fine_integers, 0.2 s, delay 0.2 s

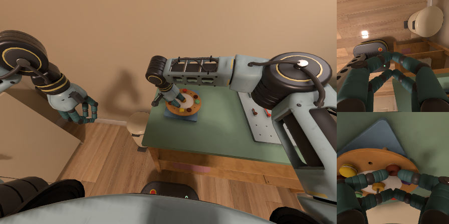R 507 24 48, 31 -23 -92, 59 81 0, 12, tips 19 -14 109, 19 15 109, -19 6 109, -19 -5 108. L 323 317 126, 0 -1 -100, 98 -17 1, 0, tips 18 5 130, 19 -8 130, -19 -7 130, -19 6 130. Base. Camera 127 10 455, 60 6 -80, 11 -99 0
50742,2387,4791,8519,26199,-1768,1211,1857,-1370,10916,1857,1461,10876,-1857,647,10873,-1857,-541,10834,32309,31658,12636,23987,20118,-73,0,1850,481,13012,1857,-831,13039,-1857,-738,13047,-1857,574,13014,0,0,0

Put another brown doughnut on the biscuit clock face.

50762,2366,4735,8512,26192,-1772,3561,1857,-2665,11017,1857,2715,11175,-1857,2433,10970,-1857,-2407,10931,32323,31670,12628,23994,20123,-59,0,1849,244,12915,1857,-514,12872,-1857,-373,12915,-1857,162,12889,22,21,-6
